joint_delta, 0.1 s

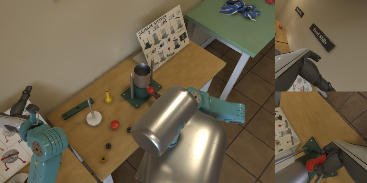R joints -53 25 9 136 144 47 54, 263 -444 853, 93 -37 0, -13 -31 -94, 24, tips 16 26 125, 24 65 126, 6 64 125. L joints 99 21 -25 106 36 -101 123, 540 132 1468, 64 -76 -11, -75 -65 14, 96, tips 15 12 123, 21 -106 124, 4 -106 125. Torso joints 304. Base. Camera 44 336 2048, 23 -52 -82, -92 -40 0

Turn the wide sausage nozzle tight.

R576457414441289630367505t499497500i500504500m500503500 B500500500
